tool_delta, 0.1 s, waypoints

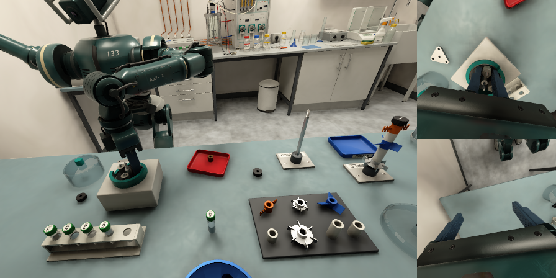R -806 120 543, 0 100 0, 100 0 3, 110. L -217 328 367, 0 100 1, 56 1 -83, 24. Base. Camera 1203, -4 57 82, 100 7 0

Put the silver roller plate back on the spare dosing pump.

R500500500 L499495464499500501500 B500499500
